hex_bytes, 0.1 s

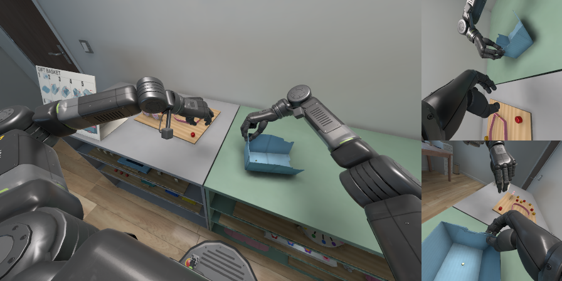R 149 416 404, -26 94 -24, -94 -19 30, 0, tips 14 41 124, 24 55 125, 6 56 125, -10 43 56, -22 42 51. L -47 351 430, 1 88 47, -98 10 -16, 30, tips 14 -25 125, 24 -69 126, 6 -69 126, -10 -40 66, -22 -39 60. Base. Head 22 44. Camera 508, -1 73 69, 100 2 0

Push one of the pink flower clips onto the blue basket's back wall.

800800800800800800FFF8008008008008008008008008008008008008008008007328B78597A681076AB0D800800800800800800800800800800800800800800800800800800800800
